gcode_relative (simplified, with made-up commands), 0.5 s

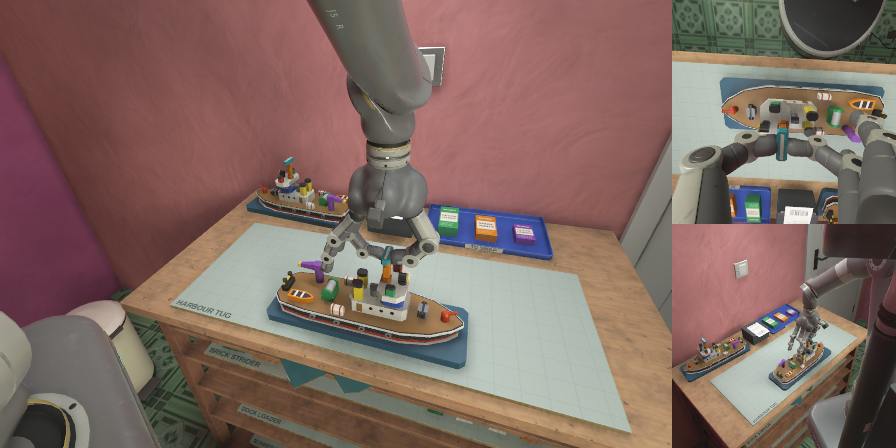R 539 8 153, 1 -1 -100, -45 89 -1, 6, tips 0 -18 154, 30 94 176, 0 11 152, -30 94 176. Base. Camera 191 -269 505, 56 64 -53, 73 -68 -5

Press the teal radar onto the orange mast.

G91 G1 X0.0 Y-0.1 Z16.4 A0.0 B0.0 C0.0 S11.6
M100 (thumb) 0.0 -22.2 7.8
M100 (middle) 0.0 28.0 10.7
